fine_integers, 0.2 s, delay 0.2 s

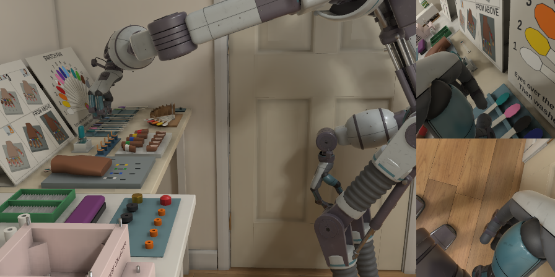R 166 -155 446, -62 -13 -77, 75 17 -63, 37, tips 21 29 153, 30 87 155, 6 87 154. L 812 420 828, -3 3 -100, 34 -94 -4, 1, tips 24 -43 133, 27 -73 136, 9 -54 92. Base. Camera -383 1488 1204, 55 -79 -28, -82 -57 -2
16623,-15523,44577,-16326,-20380,7158,3737,2134,2917,15330,2965,8689,15462,597,8698,15442,81177,41990,82756,-30578,-5354,393,58,2423,-4273,13344,2714,-7326,13553,891,-5416,9181,0,0,0

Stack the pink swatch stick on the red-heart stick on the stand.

16625,-15526,44583,-16325,-20383,7162,3691,2154,2917,15334,2964,8686,15396,599,8707,15438,81129,41933,82776,-31006,-622,200,23,2403,-4267,13326,2685,-7307,13592,892,-5415,9262,0,5,-2
